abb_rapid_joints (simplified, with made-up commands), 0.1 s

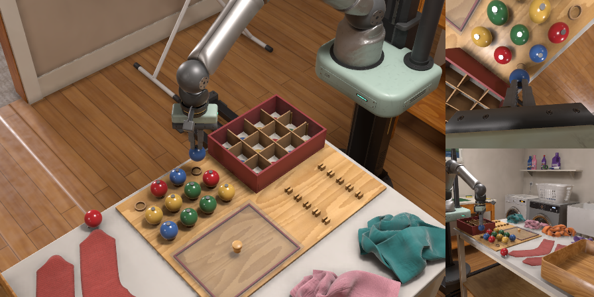R joints 10 47 16 74 -13 60 -39, 671 -2 116, 0 0 -100, 74 -68 0, 8. Torso joints 503. Base. Camera 1362 921 1275, -45 -53 -72, -76 65 -1
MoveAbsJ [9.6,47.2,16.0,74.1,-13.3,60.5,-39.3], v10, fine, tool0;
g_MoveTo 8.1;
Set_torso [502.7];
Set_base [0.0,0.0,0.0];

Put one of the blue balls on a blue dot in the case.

MoveAbsJ [9.6,40.9,17.2,81.4,-12.9,59.6,-31.8], v300, fine, tool0;
g_MoveTo 0.0;
